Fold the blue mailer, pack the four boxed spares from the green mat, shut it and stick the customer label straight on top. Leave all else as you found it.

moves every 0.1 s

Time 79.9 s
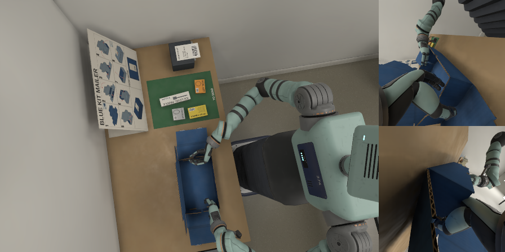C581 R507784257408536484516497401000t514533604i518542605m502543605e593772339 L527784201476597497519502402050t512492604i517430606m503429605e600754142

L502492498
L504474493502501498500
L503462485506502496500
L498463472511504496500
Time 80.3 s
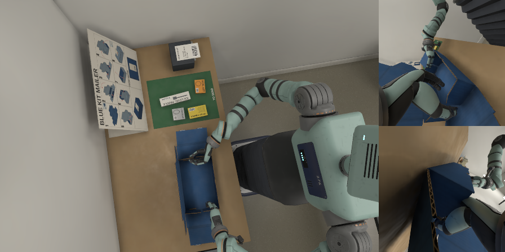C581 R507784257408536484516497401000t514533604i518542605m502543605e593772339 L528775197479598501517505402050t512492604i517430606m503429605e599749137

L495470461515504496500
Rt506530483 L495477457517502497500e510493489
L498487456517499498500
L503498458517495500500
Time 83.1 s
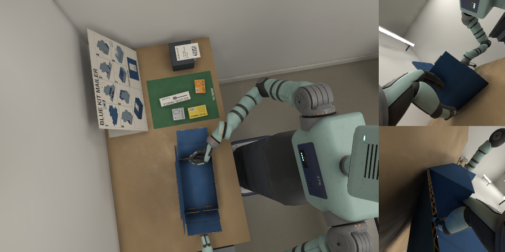C581 R507784257408536484516498401000t514533604i518542605m504543605e593771339 L520780178481561577515579441050t512492604i517430605m503429605e598760151

L487485530509510502500e469495526
L488487529509508502500e471493525
L492489528508505501500e482497522
L496492527506502501500
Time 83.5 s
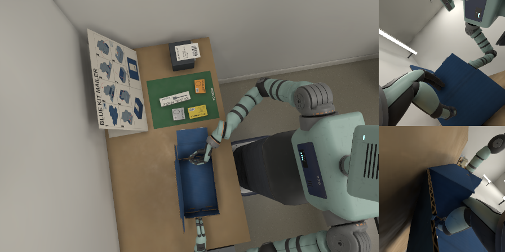C581 R507784257408536484516497401000t514533604i518542605m504543605e593771339 L516775191489550586507587451050t512492604i517430605m503429605e587758162

L498496524505500501500
L498500521i501499500
L499502517496500500500i501498500
L499502514488500499500
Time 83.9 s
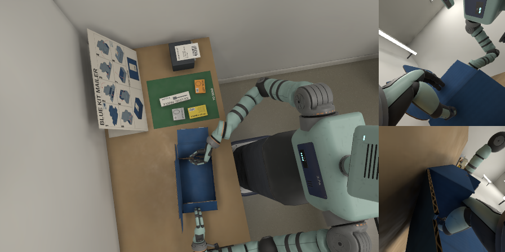C581 R507784257408536484516498401000t514533604i518542605m504543605e593771339 L514776199489551585507586449050t512492604i518430605m503430605e587761167

L500502510484500498500
L500501507482500498500
L500500507481500498500i500501500
L500500506482500498500
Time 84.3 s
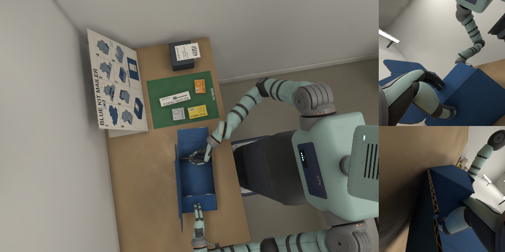C581 R507784257408536484516498401000t514533604i518542605m504543605e593771339 L514777202491573568509569428050t512492604i518429605m503430605e589762165

L500501506482500497500
L500501506482500497500e499496491
L500502505482500498500m500499501e498494491
L500502505482500498500
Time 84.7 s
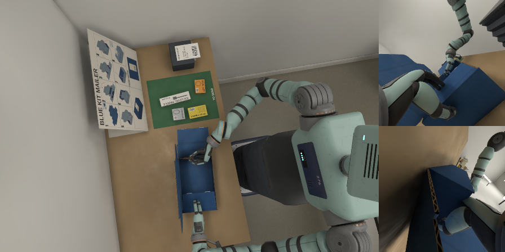C581 R507784257408536484516498401000t514533604i518542605m504543605e593772339 L514779203494589546512546412050t512492604i518430605m503429605e588760162

L500502505482500498500m500499501
L500502504483500498500
L500501502490500499500
hold
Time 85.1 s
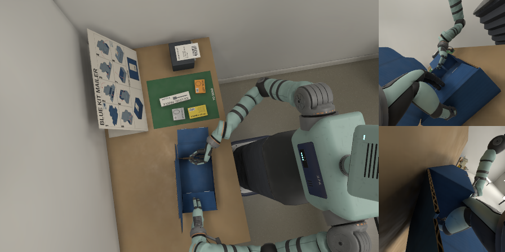C581 R507784257408536484516497401000t514533604i518542605m504543605e593771339 L514780204496596528513528405050t512492604i518430605m503428606e586757161

Lm500501500
hold
L500500501499500500500t501497500i500503500m500503499
L496504502493503503500t501493500i500508500m500509499
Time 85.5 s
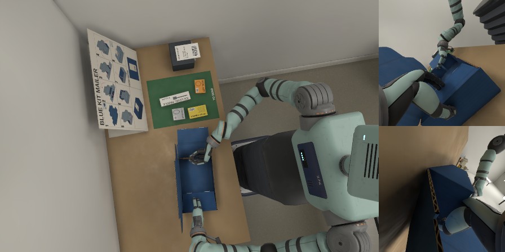C581 R507784257408536484516498401000t514533604i518542605m504543605e593771339 L513781204496596526512526404048t513491604i518431605m504430605e586757161

L492508502488505506500t500495500i500505500m500511500
L495510501486503509500t500499500i499500500m499500500
L500511499485500510500t500493499i499502499m500498499
L502512498485498510500i500503499m500498499
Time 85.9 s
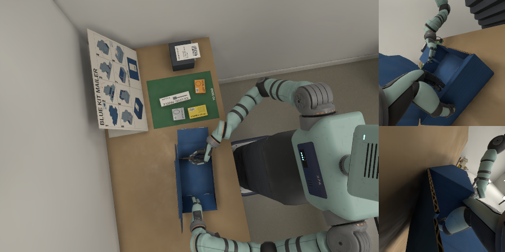C581 R507784257408536484516497401000t514533604i518542605m504543605e593771339 L511785204484599505507506400040t513486604i517434605m503433605e585758162

L503511497486497510500t500493500i500505500m500502500
L503509497488497510500t500495500i500505500m500503500
L502508498490497509500i500505500m500503500
L502506498493498507500t500496500i500505500m500504500
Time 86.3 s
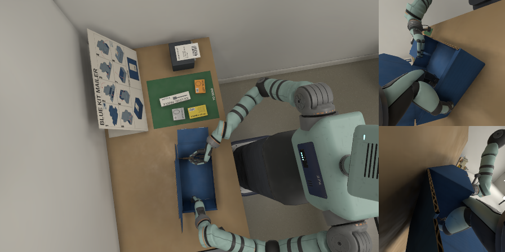C581 R507784257408536484516497401000t514533604i518542605m504543605e593771339 L512789202470595487512491401031t513481604i518438605m503436605e590762162

L502504498496499505500t500496499
Lt500496499i500505499m500503500
Lt500496499i500505499m500503500
Lt500496500
Lt500495499i500506499m500502499
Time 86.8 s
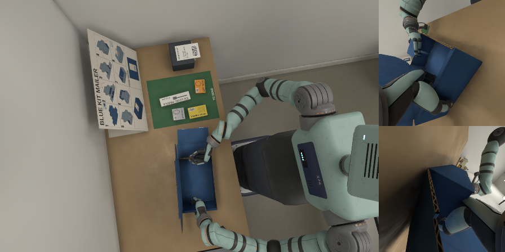C581 R507784257408536484516497401000t514533604i518542605m504543605e593771339 L512790202468593485512489401024t513478604i518441605m503441604e592763162

Lt500493499i500507499m500502500
Lt501492498i500508499m500503500
Lt501491498i500509499
L500500499t501489497i500510498m500503499
Lt501488497i500511498m500504499
Lt501487496i500512497
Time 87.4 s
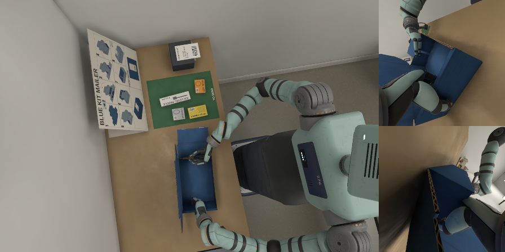C581 R507784257408536484516497401000t514533604i518542605m504543605e593771339 L512790202468593485512489401022t513477604i518442605m503443605e592763162

Lt501486496m500504499
Lt501484496i499512497
L501500499
Lt501483495i499513497m500504499
L500500498t502482494i500514496
L500500498502501500500t502481493m501505498
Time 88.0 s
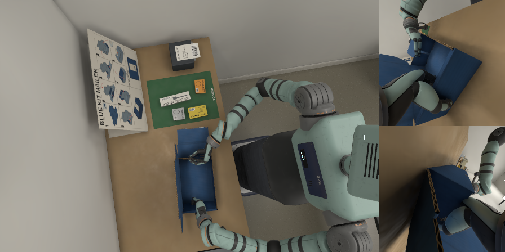C581 R507784257408536484516497401000t514533604i518542605m504543605e593771339 L512790202468594486512489401021t513476604i517442605m503443605e592763162

L500500498503501501500t502481493i500516495m501506498
L501500498504501501500t502480493
L501500498505502500500
L500500498504502500500t502479492i499518494m500507498
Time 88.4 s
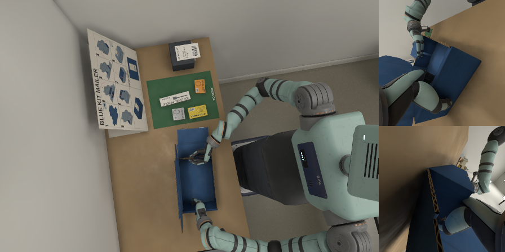C581 R507784257408536484516497401000t514533604i518542605m504543605e593771339 L512790201467594492510496401019t513475604i518442605m504443605e594763161

Le501503503
Lt502476491i499521493m500509497
Lt502476490m500509497
Lt502475489i498520492m500508497
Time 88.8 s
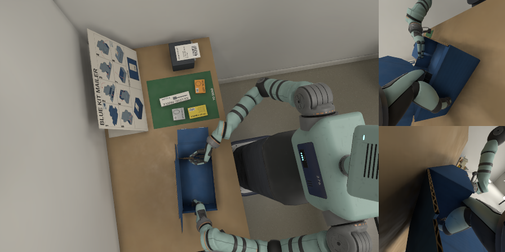C581 R507784257408536484516498401000t514533604i518542605m504543605e593772339 L512790201466594494510497401011t514472603i519448605m504448604e594764162

Lt503474488m500507497
L501499502500500501500t502482492i499512495m500504499
L502498503500500505500t501494498i501504499m500501500
L503497503499500509500t501503501i502498501m500498501
